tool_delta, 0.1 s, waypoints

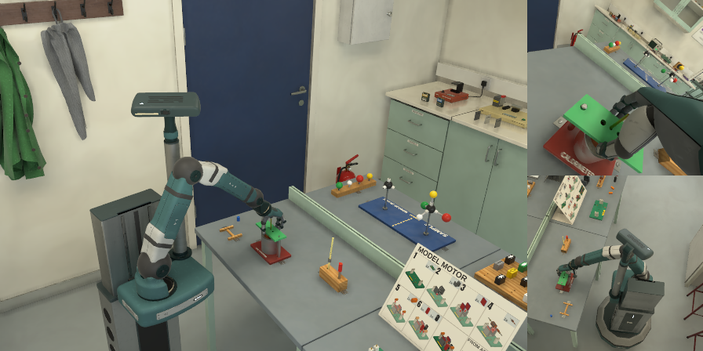R 44 1166 1778, -7 99 9, 84 1 54, 52, tips 15 10 124, 24 77 126, 6 77 126. Base. Camera 1281, 0 46 89, 100 -1 0

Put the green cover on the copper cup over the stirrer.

R500500499500500500486t501502500i500500500m500499500 B501500500
